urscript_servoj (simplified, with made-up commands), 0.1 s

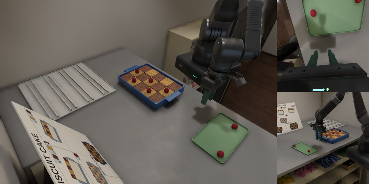R joints -55 34 104 0 42 -47, 348 291 929, 0 -1 -100, 98 21 0, 34. Torso joints 487. Base. Camera 885 628 1419, -40 -66 -64, -87 49 4
servoj([-0.9521, 0.5924, 1.8122, -0.0080, 0.7403, -0.8197])
rq_move(176)
set_torso([0.487])
set_base([0.000, 0.000, 0.0000])

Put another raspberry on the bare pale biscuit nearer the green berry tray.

servoj([-1.0691, 0.6573, 1.7252, 0.0029, 0.7586, -0.7103])
